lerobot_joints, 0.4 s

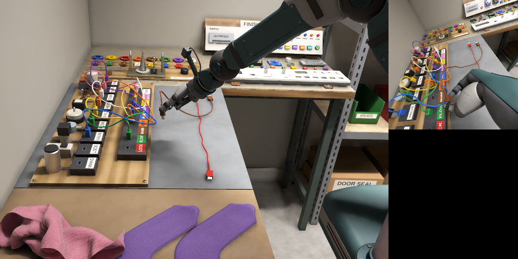R joints -45 37 95 7 90, 519 511 129, -6 80 -60, 84 -28 -46, 5, tips 16 33 124, 15 60 126, 7 45 63. Torso joints 626. Base. Camera -442 523 608, 87 -9 -49, -7 -100 6
{"j1.pos": -45.3, "j2.pos": 37.1, "j3.pos": 95.3, "j4.pos": 6.7, "j5.pos": 90.3, "grip.pos": 5, "thumb_x.pos": 15.6, "thumb_y.pos": 32.6, "thumb_z.pos": 123.8, "index_x.pos": 15.5, "index_y.pos": 60.2, "index_z.pos": 125.5, "middle_x.pos": 6.7, "middle_y.pos": 44.7, "middle_z.pos": 62.8, "t1.pos": 626.3, "forward.pos": 0.0, "left.pos": 0.0, "turn_left.pos": 0.0}

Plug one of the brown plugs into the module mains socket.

{"j1.pos": -45.1, "j2.pos": 45.2, "j3.pos": 96.9, "j4.pos": -25.9, "j5.pos": 77.9, "grip.pos": 0, "thumb_x.pos": 16.6, "thumb_y.pos": 45.4, "thumb_z.pos": 119.8, "index_x.pos": 17.5, "index_y.pos": 46.5, "index_z.pos": 120.3, "middle_x.pos": 6.6, "middle_y.pos": 44.7, "middle_z.pos": 62.8, "t1.pos": 626.4, "forward.pos": -0.1, "left.pos": 0.0, "turn_left.pos": 0.0}
